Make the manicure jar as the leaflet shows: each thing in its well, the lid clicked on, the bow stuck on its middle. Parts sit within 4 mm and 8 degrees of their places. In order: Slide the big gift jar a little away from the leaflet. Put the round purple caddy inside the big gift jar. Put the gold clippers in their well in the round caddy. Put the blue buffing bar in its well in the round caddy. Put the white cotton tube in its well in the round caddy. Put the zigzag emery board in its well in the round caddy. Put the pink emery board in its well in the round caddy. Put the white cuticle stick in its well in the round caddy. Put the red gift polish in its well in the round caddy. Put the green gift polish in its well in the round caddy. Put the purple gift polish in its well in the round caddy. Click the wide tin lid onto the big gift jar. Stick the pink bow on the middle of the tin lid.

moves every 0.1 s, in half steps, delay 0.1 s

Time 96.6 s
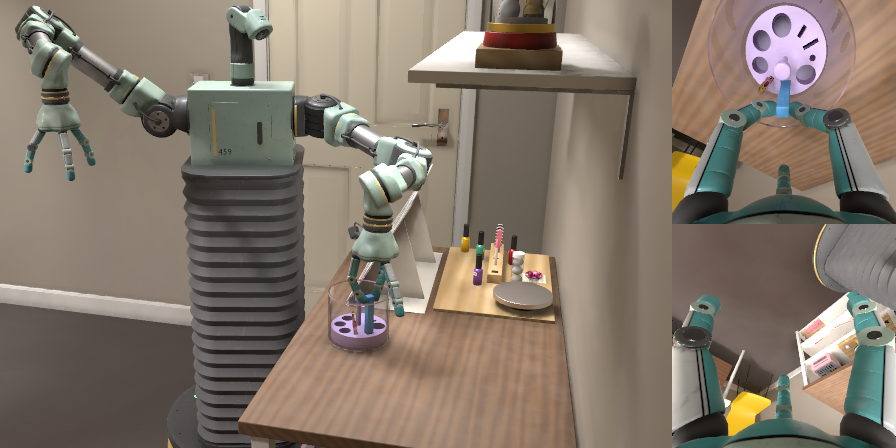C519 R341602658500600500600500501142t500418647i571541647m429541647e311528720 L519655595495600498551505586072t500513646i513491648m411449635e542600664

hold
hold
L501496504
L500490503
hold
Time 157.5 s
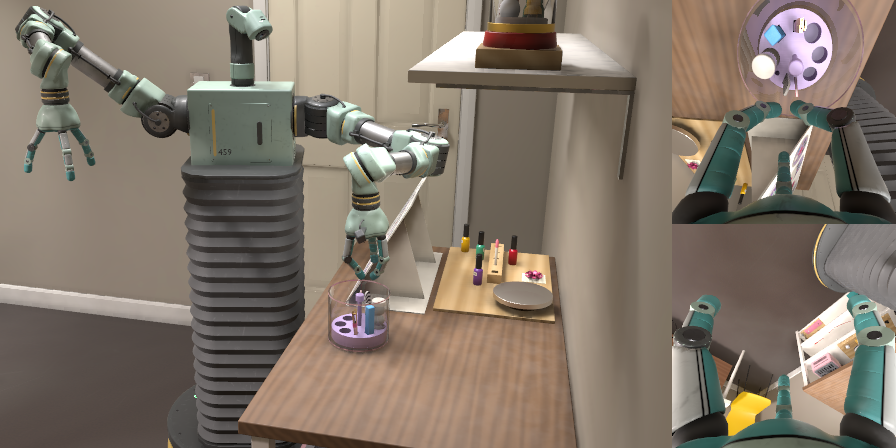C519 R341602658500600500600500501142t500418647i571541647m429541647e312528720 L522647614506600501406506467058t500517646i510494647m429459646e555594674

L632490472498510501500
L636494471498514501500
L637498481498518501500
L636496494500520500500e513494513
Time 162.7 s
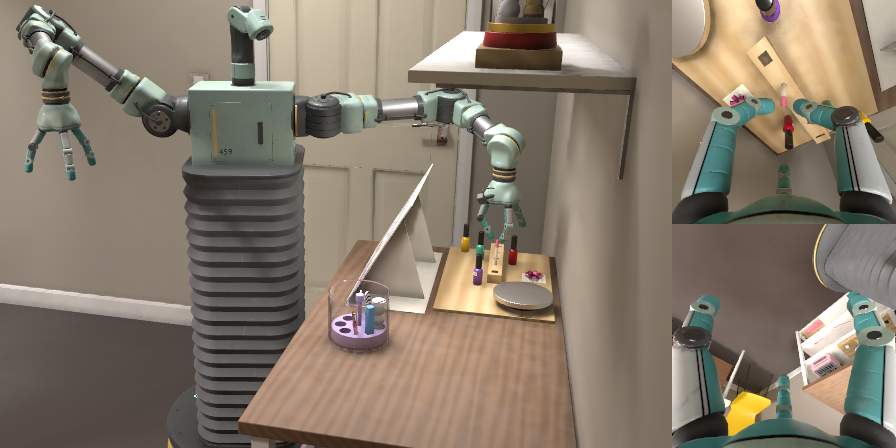C519 R341602658500600500600500501142t500418647i571541647m429541647e312528720 L607657698500600500405500531080t500521646i518490647m411449635e578580761

hold
hold
hold
Lt500491500i493504500
hold
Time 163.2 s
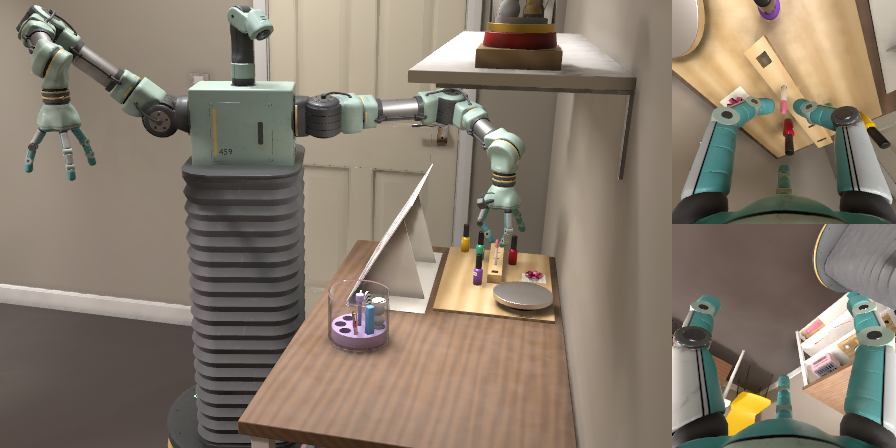C519 R341602658500600500600500501142t500418647i571541647m429541647e312528720 L607658698500600500405500531080t500521646i518490647m411449635e578581761

Li493504500
hold
hold
Lt500498500i496502499
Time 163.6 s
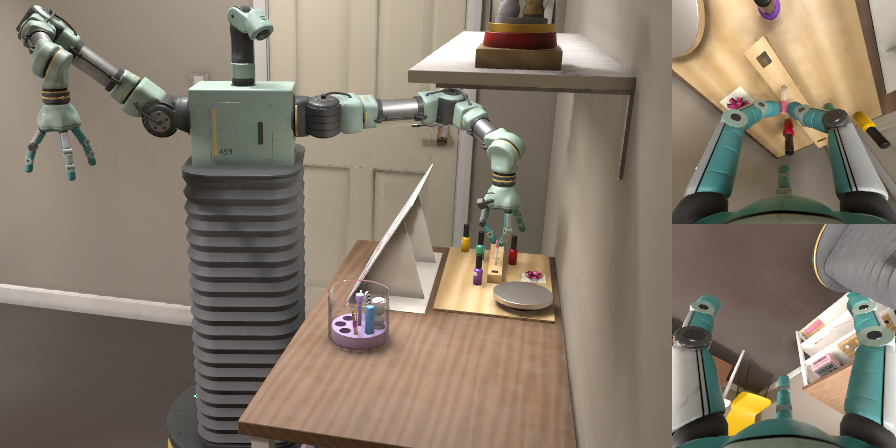C519 R341602658500600500600500501142t500418647i571541647m429541647e312528720 L607658698500600500405500531070t500513647i512493647m411449635e578581761

Lt500497500i495503498
Li495503497
Lt500496499i496504497
Li496505496
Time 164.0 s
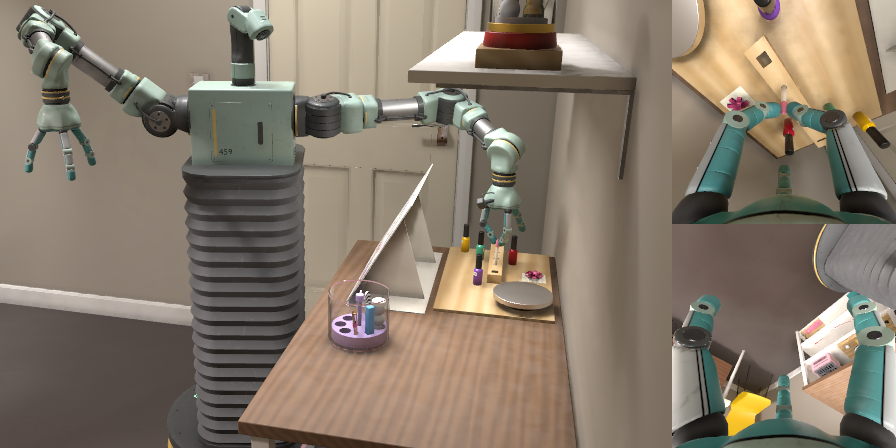C519 R341602658500600500600500501142t500418647i571541647m429541647e312528720 L607658698500600500405500531068t500512647i509493647m411449635e578581761

Lt500497498i497506497
hold
hold
hold
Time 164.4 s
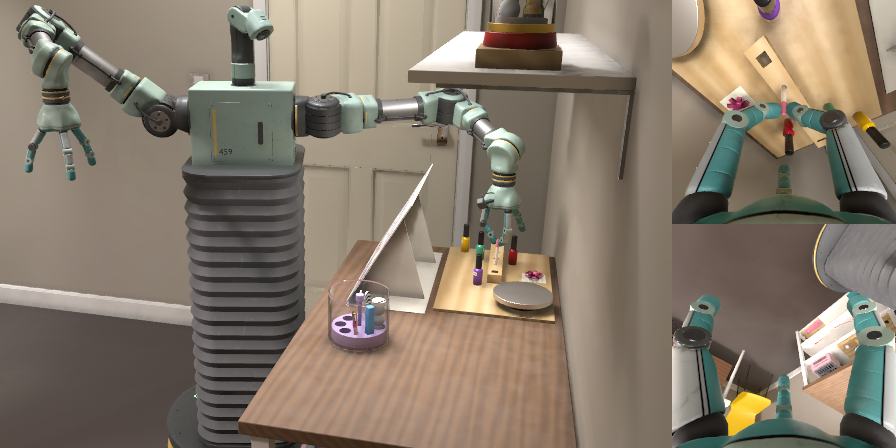C519 R341602658500600500600500501142t500418647i571541647m429541647e312528720 L607658698500600500405500531068t500512647i510494646m411449635e578581761

L498480501
L498464501
L498446501
L497432502e497492510
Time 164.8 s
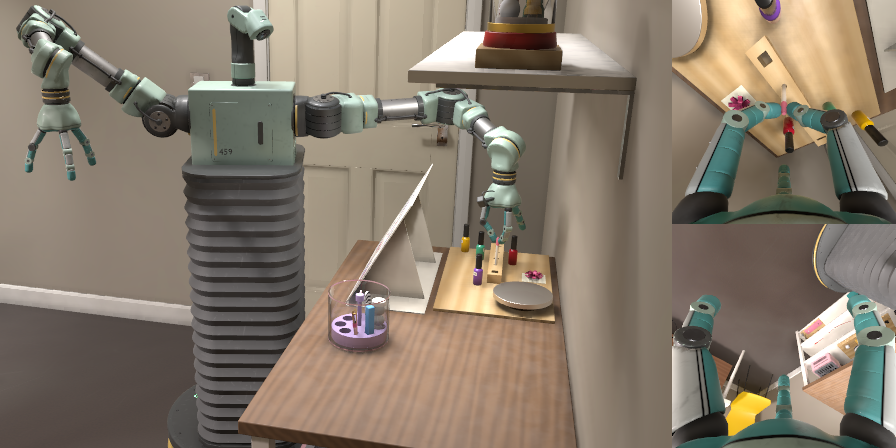C519 R341602658500600500600500501142t500418647i571541647m429541647e312528720 L607655698500600500405500531068t500512647i510494646m411449635e578579761

L497410502
L497390500
L494380489500502500500
L488384471500504500500
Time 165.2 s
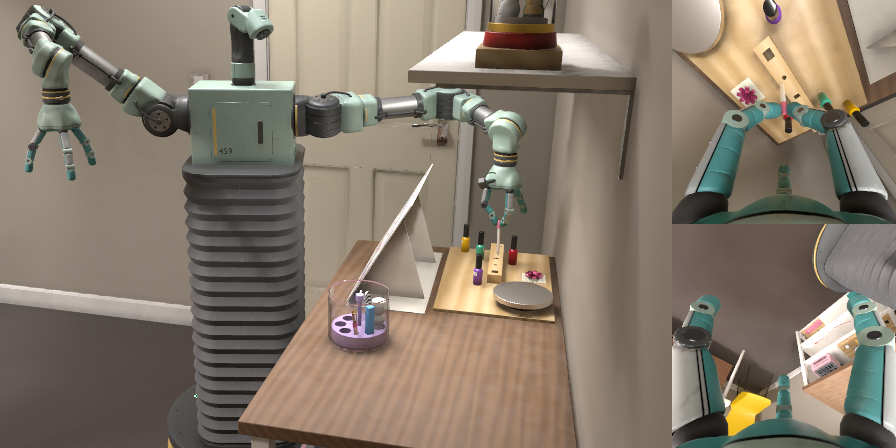C519 R341602658500600500600500501142t500418647i571541647m429541647e312527720 L607640698500600499405501531068t500512647i510494646m411449635e577576763

L477414437500508500500
L467450404500512500500e518512418
L461480381500514500500
L460494372500516500500
